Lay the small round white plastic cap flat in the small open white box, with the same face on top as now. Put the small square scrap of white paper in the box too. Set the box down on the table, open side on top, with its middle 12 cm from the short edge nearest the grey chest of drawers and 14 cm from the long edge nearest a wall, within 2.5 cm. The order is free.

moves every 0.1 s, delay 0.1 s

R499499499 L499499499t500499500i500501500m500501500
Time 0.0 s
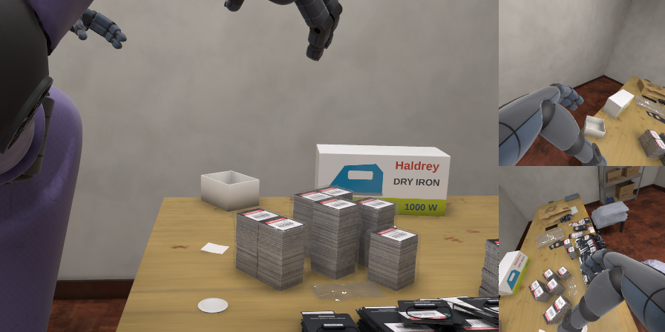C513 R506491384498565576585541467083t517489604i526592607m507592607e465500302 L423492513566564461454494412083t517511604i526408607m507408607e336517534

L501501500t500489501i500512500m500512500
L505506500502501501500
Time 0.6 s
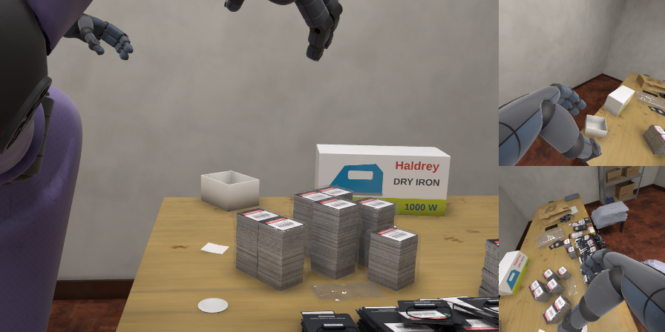C513 R506491384498565576585541467083t517489604i526592607m507592607e465500302 L430500514562568462450498414054t517494606i526424607m507424607e339520534

L531534503509505505500t500488500i500512500m500512500
L531535503509505505500t500497500i500502500m500501500
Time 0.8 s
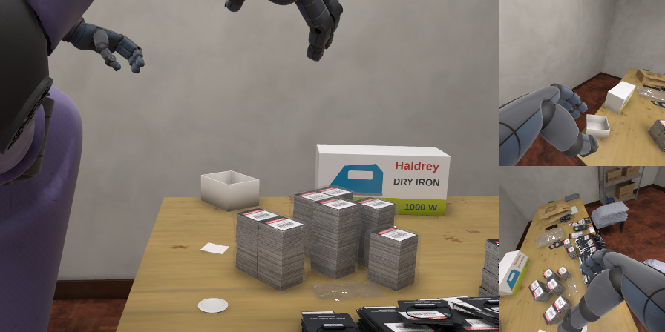C513 R506491384498565576585541467083t517489604i526592607m507592607e465500302 L438509515557574465446502416036t517485606i526433607m507433607e345524534

L531535502509506505500t501487498i500509498m500505499
L531535503509506505500t500498500i500504500m500504500
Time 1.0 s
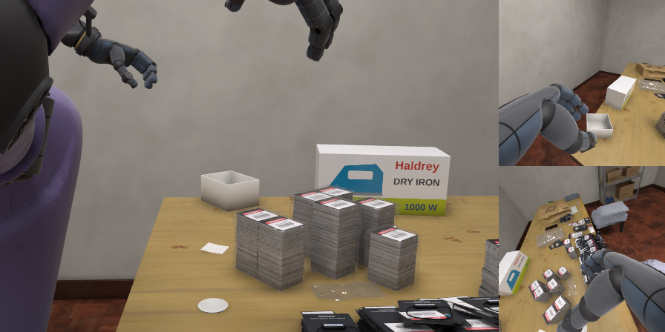C513 R506491384498565576585541467083t517489604i526592607m507592607e465500302 L444515515554578467443505418033t517483606i526434607m507434607e347526533

L532535503509505505500t500498500i500505500m500505500
L531534502509505505500t500492498i500508498m500504499
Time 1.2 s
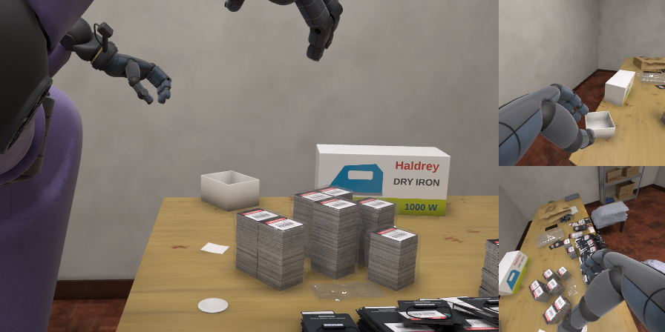C513 R506491384498565576585541467083t517489604i526592607m507592607e465500302 L451524516549582470438508422024t517478605i526438606m507438606e352529532

L530534502509506504500t500501500i500501500m500501500e521508494
L531535503509506504500e522507493
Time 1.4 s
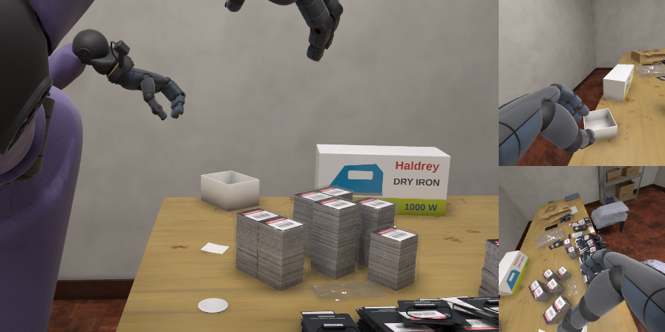C513 R506491384498565576585541467083t517489604i526592607m507592607e465500302 L458532517544586474435510425020t517476605i526441606m507441606e357531531

L531534503508505505500
L531534502508505505500
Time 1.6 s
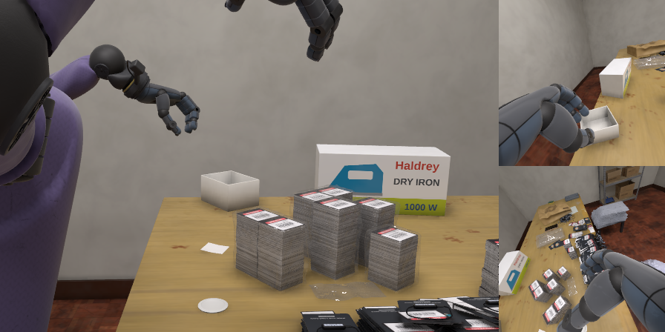C513 R506491384498565576585541467083t517489604i526592607m507592607e465500302 L465540518540589477431513429022t517478605i526440606m507440606e361532529

L529532502508505504500
L524528502508505504500
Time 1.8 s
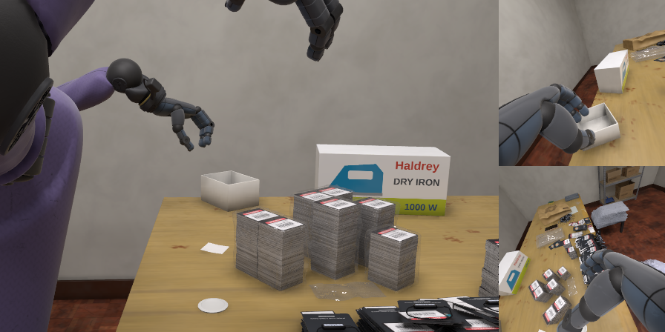C513 R506491384498565576585541467083t517489604i526592607m507592607e465500302 L474549518535592482427515433024t517479605i526440606m507440606e370535526

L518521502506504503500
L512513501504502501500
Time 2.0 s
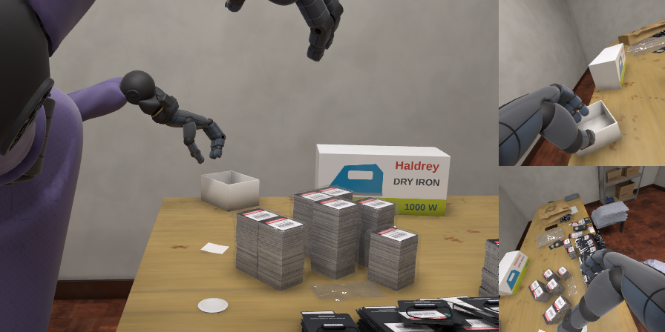C513 R506491384498565576585541467083t517489604i526592607m507592607e465500302 L478555519532594486424516437024t517480605i526440606m507440606e374536524

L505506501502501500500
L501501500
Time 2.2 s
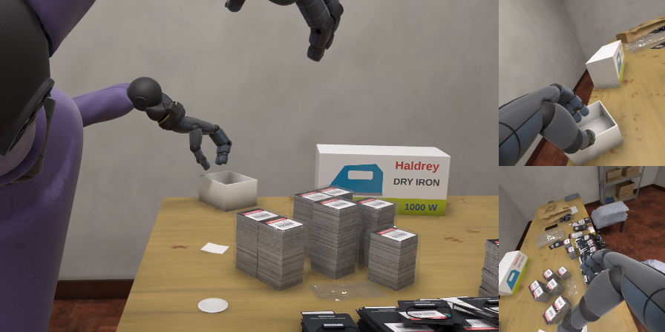C513 R506491384498565576585541467083t517489604i526592607m507592607e465500302 L480557519531594487424517438024t517480605i526440606m507440606e375537523

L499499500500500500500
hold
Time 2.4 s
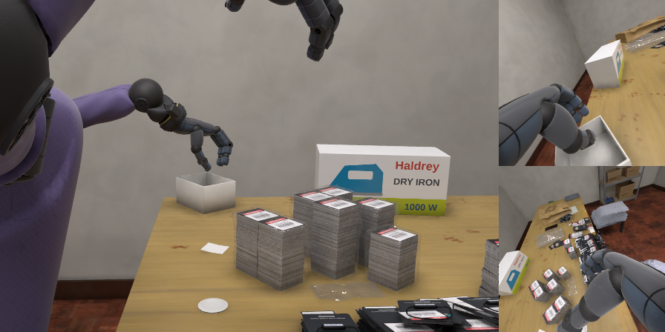C513 R506491384498565576585541467083t517489604i526592607m507592607e465500302 L480557519531594487423517438024t517480605i526440606m507440606e375537523

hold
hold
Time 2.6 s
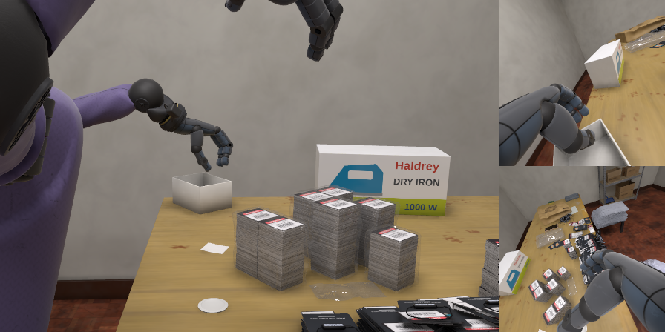C513 R506491384498565576585541467083t517489604i526592607m507592607e465500302 L480557519531594487423517438024t517480605i526440606m507440606e375537523

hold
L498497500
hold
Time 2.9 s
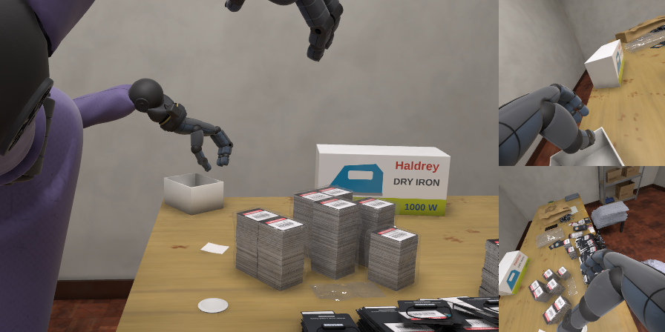C513 R506491384498565576585541467083t517489604i526592607m507592607e465500302 L480557519531594487424517438024t517480605i526440606m507440606e375537523

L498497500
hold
